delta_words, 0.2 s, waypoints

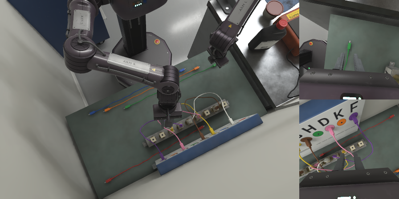R 71 924 96, 4 90 -43, -100 1 -8, 26. L 341 1045 436, 21 97 12, 51 -1 -86, 26. Base. Camera 1143, 0 98 22, 100 0 0

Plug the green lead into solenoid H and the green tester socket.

R left 25 down 6 away 30 tipaway 1 cw 9 tipleft 1 L right 5 down 24 away 5 tipaway 2 cw 4 tipright 2 B500500500
